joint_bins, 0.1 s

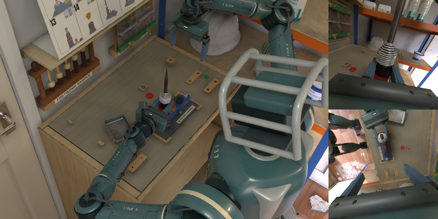R joints 131 47 -101 95 -60 107 -41, 419 -238 1226, -1 0 -100, 100 0 -1, 110. L joints 70 24 -93 98 6 7 63, 436 -153 1028, 12 -99 -8, -99 -12 0, 34. Torso joints 418. Base. Camera -99 639 2101, 37 -54 -76, -80 -60 4

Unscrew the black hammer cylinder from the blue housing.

128 128 128 128 128 128 128 255 100 120 149 141 107 86 124 59 128 128 128 128
